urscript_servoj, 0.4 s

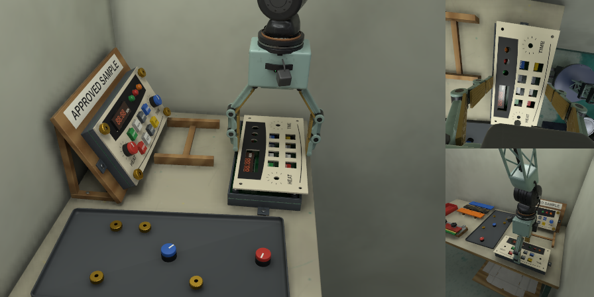R joints 14 38 116 0 26 76, 691 -164 57, 0 0 -100, -100 0 0, 149. Torso joints 145. Base. Camera 706 673 604, 10 -83 -56, -99 -12 0
servoj([0.2444, 0.6615, 2.0258, 0.0075, 0.4558, 1.3182])
rq_move(39)
set_torso([0.145])
set_base([0.000, 0.000, 0.0000])

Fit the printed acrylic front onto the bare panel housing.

servoj([0.2427, 0.6644, 2.0048, 0.0068, 0.4742, 1.3204])
rq_move(55)
